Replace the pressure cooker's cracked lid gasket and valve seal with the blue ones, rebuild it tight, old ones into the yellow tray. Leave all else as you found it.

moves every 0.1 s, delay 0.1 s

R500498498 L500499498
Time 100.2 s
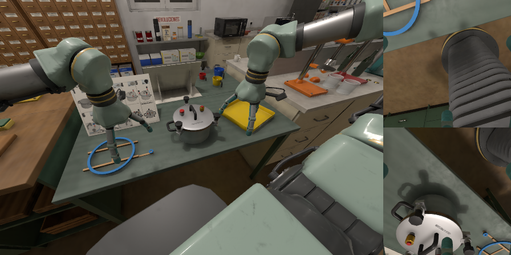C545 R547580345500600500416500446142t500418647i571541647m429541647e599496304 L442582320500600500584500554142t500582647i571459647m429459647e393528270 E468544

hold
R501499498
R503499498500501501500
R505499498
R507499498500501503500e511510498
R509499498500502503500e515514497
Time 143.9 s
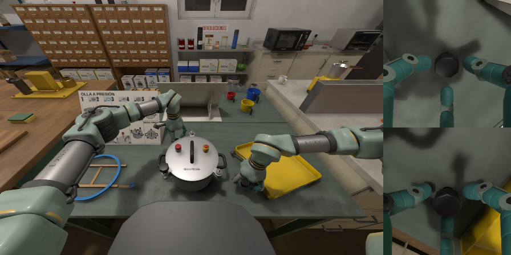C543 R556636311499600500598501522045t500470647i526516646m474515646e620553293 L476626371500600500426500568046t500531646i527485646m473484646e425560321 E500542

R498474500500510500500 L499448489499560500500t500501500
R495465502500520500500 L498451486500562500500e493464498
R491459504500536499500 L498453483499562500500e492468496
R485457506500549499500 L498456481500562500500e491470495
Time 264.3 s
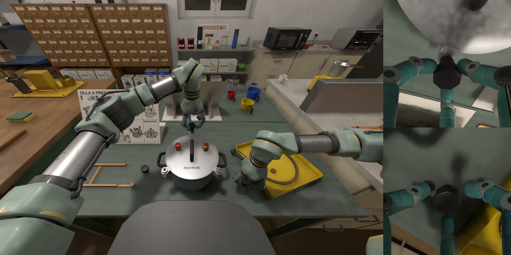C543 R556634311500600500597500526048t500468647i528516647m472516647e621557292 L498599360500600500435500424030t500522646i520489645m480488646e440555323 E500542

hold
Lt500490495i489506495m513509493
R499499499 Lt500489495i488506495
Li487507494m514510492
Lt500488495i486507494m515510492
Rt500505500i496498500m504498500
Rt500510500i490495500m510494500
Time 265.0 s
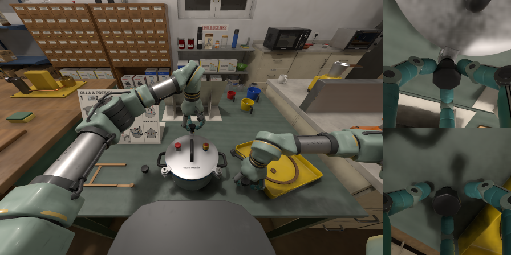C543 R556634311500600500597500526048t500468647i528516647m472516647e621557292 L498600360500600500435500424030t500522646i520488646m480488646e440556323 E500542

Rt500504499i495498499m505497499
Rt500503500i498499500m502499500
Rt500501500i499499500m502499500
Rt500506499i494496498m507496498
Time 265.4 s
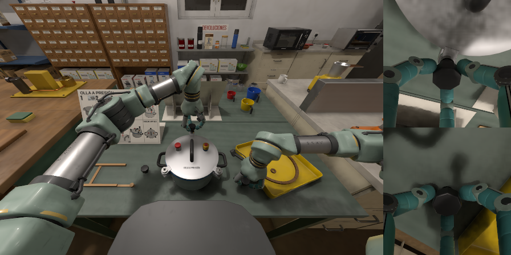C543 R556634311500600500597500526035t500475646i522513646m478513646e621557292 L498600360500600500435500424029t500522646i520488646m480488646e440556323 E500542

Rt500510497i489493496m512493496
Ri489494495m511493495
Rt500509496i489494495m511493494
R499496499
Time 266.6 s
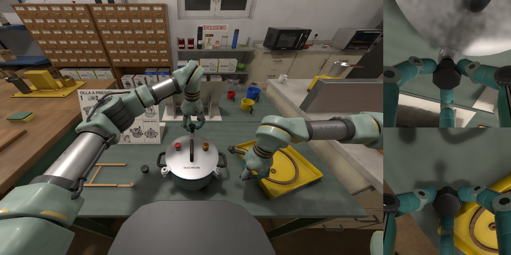C543 R553614311500600500566500576030t500477646i520511646m480512646e618540293 L498600360500600500435500424029t500522646i520488646m480488646e440556323 E500542

R471451497500434500500
R465455497500434500500
R460458497500434500500
R454464497500435500500
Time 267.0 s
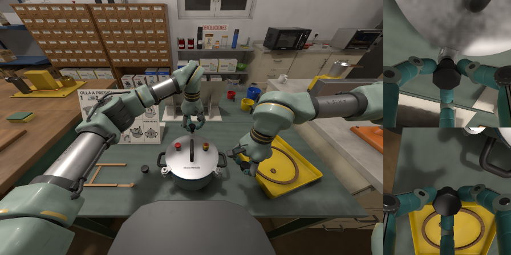C543 R543598310500600500495500600030t500477646i520511646m480512646e609527298 L498600360500600500435500424029t500522646i520488646m480488646e440556323 E500542

R450470496500437500500
R453484496500446500500
R461496496500458500500
R475509497500474500500
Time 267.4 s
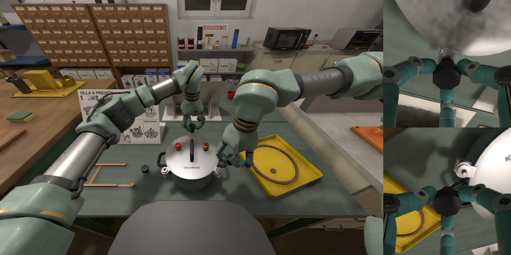C543 R528590309500600500432500573030t500477646i520511646m480512646e595519305 L499600360500600500435500424029t500522646i520488646m480488646e440556323 E500542

R487514498500486500500
R496512499
hold
hold
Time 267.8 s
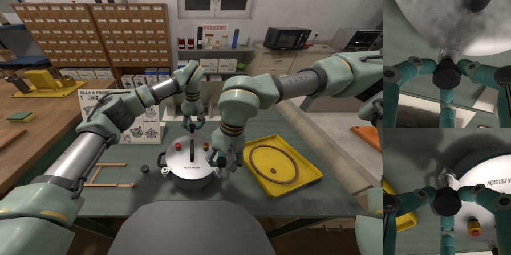C543 R523594309500600500420500560030t500477646i520511646m480512646e592521308 L499599360500600500435500424029t500522646i520488646m480488646e440556323 E500542

hold
R499502499
R499505498
R499508498
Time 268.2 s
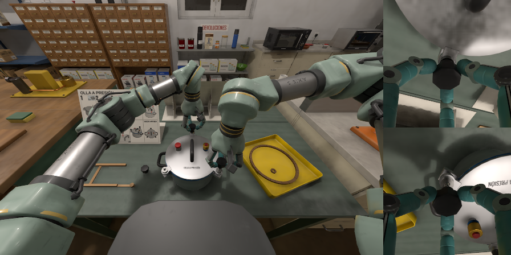C543 R523595309500600500420500560030t500477646i520511646m480512646e592522308 L499600360500600500435500424029t500522646i520488646m480488646e440556323 E500542

R499509498
R499508499
R500508499
R500506499
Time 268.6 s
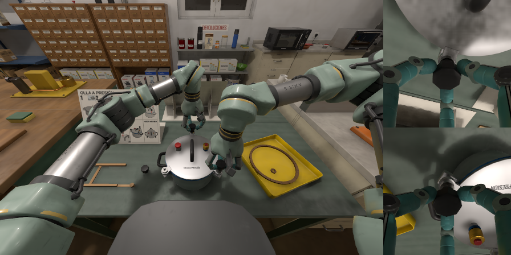C543 R523598309500600500420500560030t500477646i520511646m480512646e592523309 L499600360500600500435500424029t500522646i520488646m480488646e440556323 E500542

R499505499
R499503499
hold
hold
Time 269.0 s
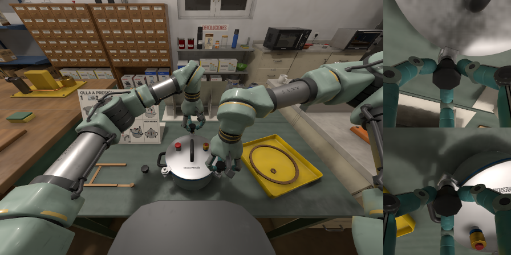C543 R523599309500600500420500560030t500478646i520511646m480512646e591525309 L499600360500600500435500424029t500522646i520488646m480488646e440556323 E500542

R499500499500508500500i486491493m514490493 L499500499500508500500
R499500499500518500500 L499500499500518500500
R499500499500536500500 L499500499500536500500i487509494
R499500499500551500500 L499500500500551500500
R499500499500563500500 L499500500500562500500
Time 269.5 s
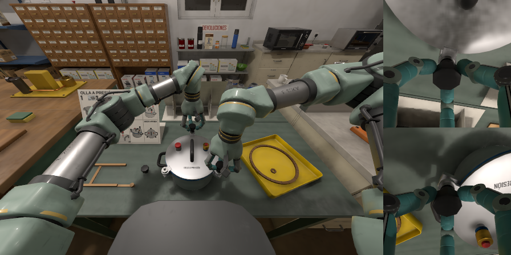C543 R523599309500600500431500573030t500478646i520511646m480512646e592525310 L499600360500600500424500436029t500522646i519488646m479488646e440555323 E500542

R499500499500567500500 L499500500500567500500e501490500
R499500499500568500500 L499500500500568500500
R499500499500568500500 L499500499500568500500
R499500499500568500500 L500499499500568500500
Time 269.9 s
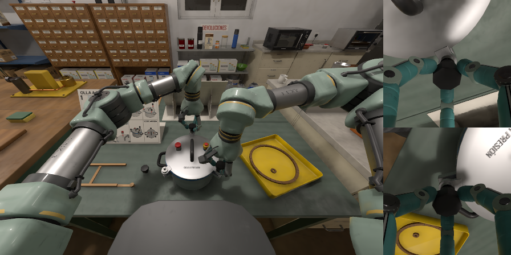C543 R523599309500600500497500600030t500478646i520511646m480512646e592529310 L499599361500600500400500503029t500522646i520489646m480488646e440550323 E500542

R499500499500568500500 L500500499500568500500
R499500499500568500500 L500500499500568500500
R499500499500568500500 L500500499500568500500
R499500499500568500500 L500500499500568499500
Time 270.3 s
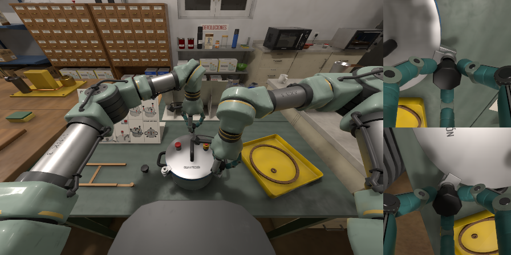C543 R523599309500600500575500566030t500478646i520511646m480512646e593534311 L499599361500600500438500579029t500522646i520489646m480488646e440544323 E500542

R499500499500568500500 L500500499500568499500
R499500499500569500500 L500500498500568499500
R499500499500569500500 L500500498500569500500e503495500
R499500499500568500500 L500500498500569500500
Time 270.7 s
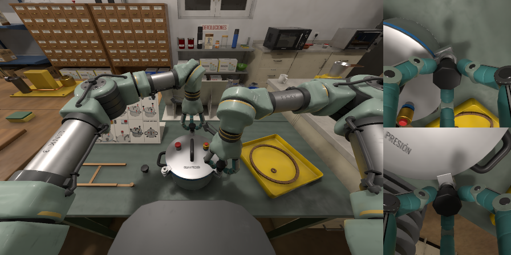C543 R523599309500600500600500494030t500478646i520511646m480512646e593539312 L499599361500600500511500599029t500522646i520489646m480489646e439541322 E500542

R499500499500568500500 L500500498500568500500
R499500499500568500500 L500500498500568499500
R499500499500568499500 L500500497500568499500
R499500499500568499500 L500500497500568500500
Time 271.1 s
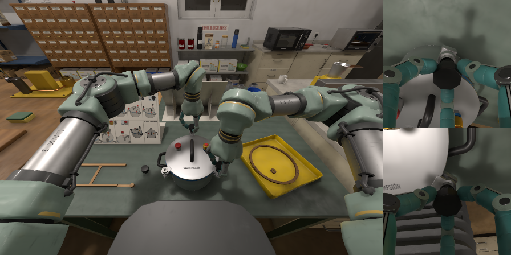C543 R523600309499600500567500425030t500478646i520511646m480512646e593545313 L499600361500600500578500563029t500522646i520489646m480489646e439539322 E500542

R499500499500568500500 L500500497500568500500
R499500499500568500500i485492493m513489493 L500500497500568500500
R499500499500568500500 L499500497500568500500
R499500499500567500500 L499500497500568500500
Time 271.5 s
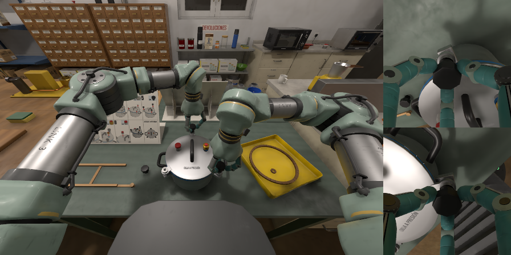C543 R523600309500600500504500400030t500478646i520511646m480512646e593549314 L499600361500600500600500499029t500522646i520489646m480488646e440537321 E500542

R499500499500567500500 L499500497500568500500
R499500499500567500500 L499500497499568500500
R499500499500568500500e495524502 L498500498499568500500e503500500
R499500499500568500500 L498500498499568500500
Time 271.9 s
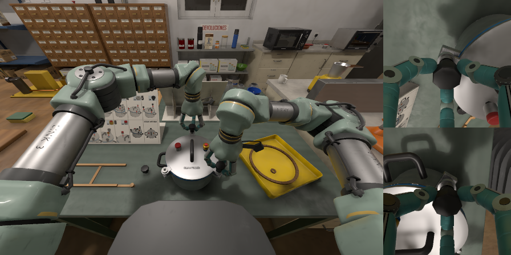C543 R523600309500600500433500425030t500478646i520511646m480512646e591555314 L499600360500600501571500429029t500522646i520489646m480488645e440534321 E500542

R499500499500567500500 L498500498500566500500
R499500499500560500500 L498500498500560500500
R499500499500551500500 L498500498500550500500
R499500499500533500500 L498500498500533500500
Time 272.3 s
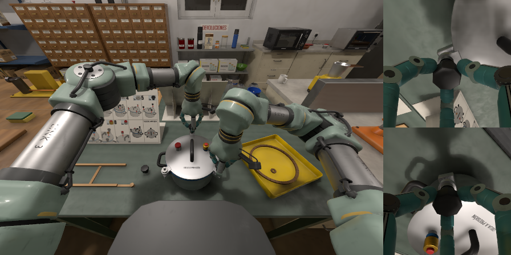C543 R523600309500600500400500500030t500478646i520511646m480512646e589563315 L499600360500600500495500400029t500522646i520489646m480488646e440532321 E500542

L498500498500517500500
hold
R499500499500501500500
hold
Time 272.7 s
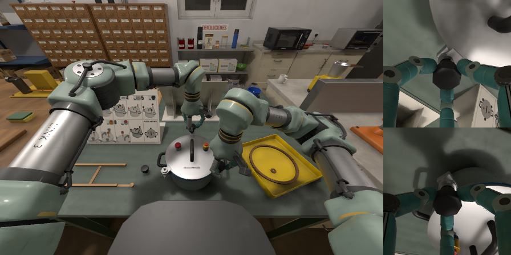C543 R523600309500600500402500521030t500478646i520511646m480512646e588564315 L499600360500600500474500404029t500522646i520489646m480488646e440532321 E500542

R499499499 L499499499500500500500
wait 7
Ri487492494 Lt500489496i487507494m515509493
R499499499500499500500t500506498i493496497m507495497 L499499498500499500500t500495498i493504497m507504497
R499500499500496500500t500499500i500500501m500500501 L498500498500495500500t500501500i500500501m500500501
R499500499500486500500t500498500i501501500m499501500 L498500498500486500500t500502500i501499500m499499500
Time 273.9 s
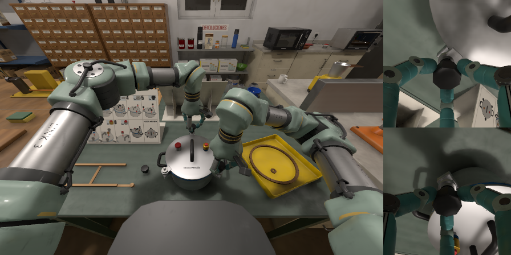C543 R523600309500600500402500521030t500477646i520511646m480512646e588564315 L499600360500600500474500404030t500522646i520489646m480488646e440532321 E500542

R500500499500474500500t500497500i502501500m498501500 L498500499500474500500t500503500i502499500m498499500
R500500499500458500500t500497499i503502499m497502499 L499500499500458500500t500504500i503498499m496499499
R500499499500446500500t500495500i505502500m495503500 L499499499500445500500t500505500i504497500m495498500
R499499499500437500500i505503500 L500498498500437500500t500505500i504497500
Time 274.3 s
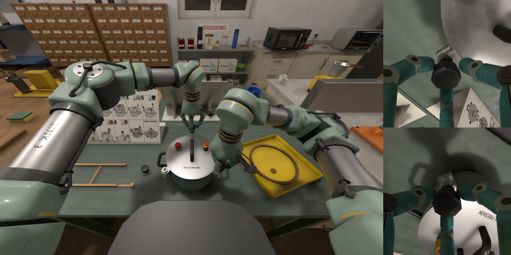C543 R524600309500600500400500496036t500474646i522513646m477513646e589562315 L498600360500600500498500400036t500526646i523487646m478487646e440533321 E500542

R499498499500435500500i504502501 L499498498500435500500
R499498499500434500500 L499498498500434500500
R499498499500434500500t500499500 L499498499500434500500
R499499499500434500500 L500499499500434500500
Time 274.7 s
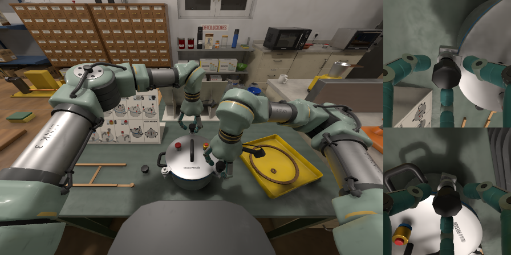C543 R524600309500600500428500430045t500470646i527516646m474515646e591555314 L498600360500600500566500425045t500530646i527485646m474485646e440534321 E500542

R499499499501434500500 L500499499500434500500e502509502
R499498499501434500500 L500499499500434500500
R499498498500434500500 L499498499500434500500
R499498498500434500500 L499498499500433500500
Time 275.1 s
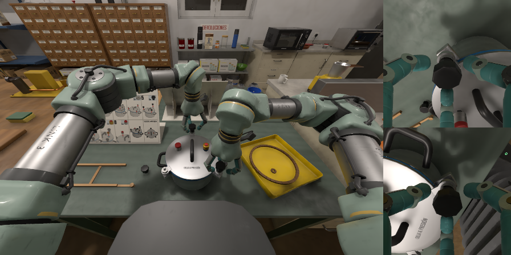C543 R523600309500600500497500400046t500469646i527516647m473515646e592548314 L499600360500600500600500491045t500531646i527485646m474485646e440536321 E500542

R499499498500434500500 L499499498500433500500e500512502
R500498499500434500500 L500499498500434500500
R500499499500434500500 L499499498500434501500
R500498499500434500500 L499498499500434501500
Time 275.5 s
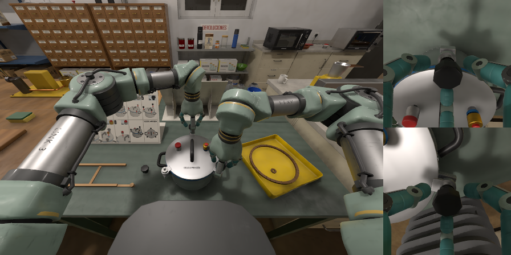C543 R523600309500600500574500433046t500469646i527516647m473515646e593541313 L499600360501600500571500570045t500531646i527485646m474485646e439539322 E500542

R499498499500434500500 L499499499500434500500
R499498499500434500500 L500499499500434500500
R499499499500434500500 L500498499501434500500
R499499499500434500500 L499498498500434500500
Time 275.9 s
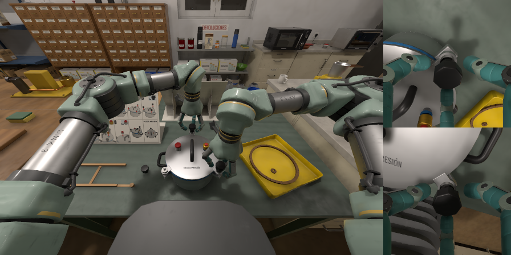C543 R523599309500600500600500493046t500469646i527516647m473515646e593536312 L499600360500600500512500599045t500531646i527485646m474485646e439541322 E500542

R499499499500434500500 L500498498500434500500e503514502
R499498499500434500500 L499499499500434500500
R499498499500434500500 L500499499500433500500
R499498499500434500500 L499499499500433500500
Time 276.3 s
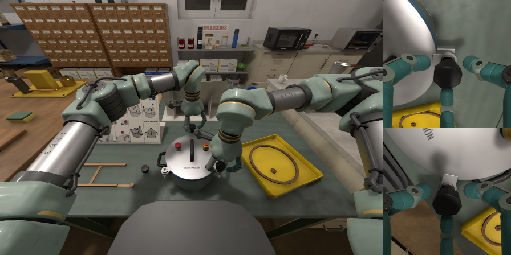C543 R523600309500600500570500571046t500469646i527516647m473515646e592531311 L499600360500600500433500574045t500531646i527485646m474485646e439546323 E500542

R500499499500434500500 L499499499500434500500
R500499498500434500500 L499499498500434500500
R499499498500433500500 L500498499500434500500
R499498499500433500500 L500498499500434500500
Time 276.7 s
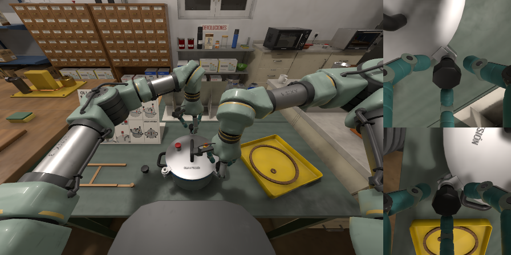C543 R523600309500600500502500600046t500469646i527516647m473515646e592527310 L499600360500600500400500506045t500531646i527485646m474485646e439550323 E500542

R499498499500435500500 L500498499500435500500
R499498499500442500500 L499499499500441500500
R499499499500451500500 L499499498500451500500
R499499499500468500500 L499499499500468500500
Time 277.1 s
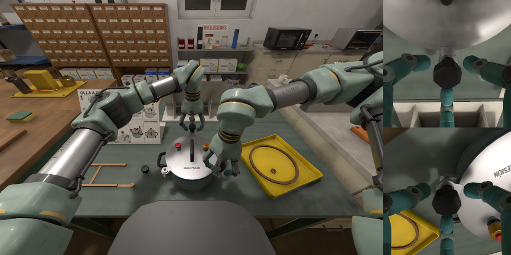C543 R523599309500600500435500576046t500469646i527516647m473515646e591524309 L499600361500600500421500438045t500531646i527485646m474485646e440553323 E500542

hold
R500499499500495500500
hold
hold
